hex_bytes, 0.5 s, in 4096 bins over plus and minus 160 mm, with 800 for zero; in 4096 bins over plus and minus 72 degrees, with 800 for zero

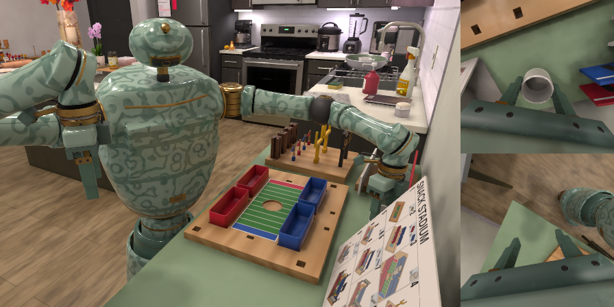R -260 294 522, 1 100 -1, -30 1 95, 71. L 409 501 712, 0 100 -1, 84 0 54, 57. Base. Camera 566, 0 41 91, 100 0 0

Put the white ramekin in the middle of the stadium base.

8008008008008008005AEA5D3565B0800800800800800800800
